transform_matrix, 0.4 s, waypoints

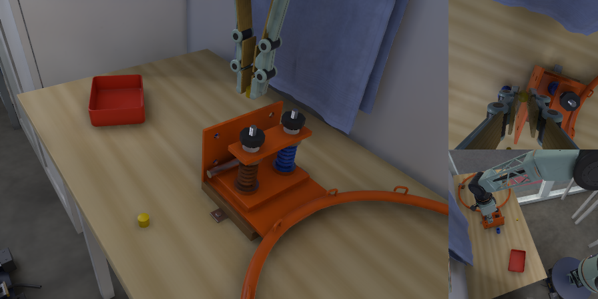R 601 741 176, 2 1 -100, 98 19 2, 16. Camera 1007 358 465, -61 50 -62, 60 80 5
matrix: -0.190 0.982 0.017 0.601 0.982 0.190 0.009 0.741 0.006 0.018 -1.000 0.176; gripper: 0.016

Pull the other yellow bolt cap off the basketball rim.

matrix: -0.004 1.000 0.000 0.505 1.000 0.004 -0.003 0.724 -0.003 0.000 -1.000 0.081; gripper: 0.000
